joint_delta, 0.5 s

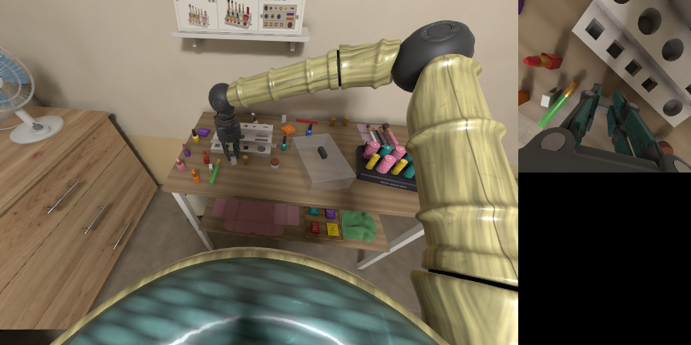R joints 109 5 69 97 -72 -69 57, 638 216 55, 0 0 -100, 48 -87 0, 21. Torso joints 519. Camera 126 13 582, 63 11 -77, 18 -98 0

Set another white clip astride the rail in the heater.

R549540537504555441481491
